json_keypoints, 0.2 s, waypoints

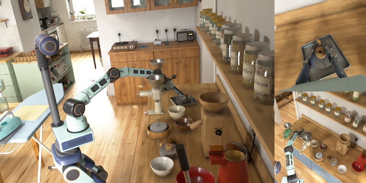R 876 15 61, 62 -30 -72, -44 -90 0, 41. Base. Camera -243 -1620 929, 38 85 -38, 89 -44 -10
{"arm": {"points": [801.0, 50.7, 147.3, 889.3, 42.2, 60.8, 862.6, -13.0, 60.6]}, "base": [0.0, 0.0, 0.000]}

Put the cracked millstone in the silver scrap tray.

{"arm": {"points": [800.1, 50.7, 149.3, 886.2, 37.8, 62.8, 863.7, -8.6, 62.7]}}
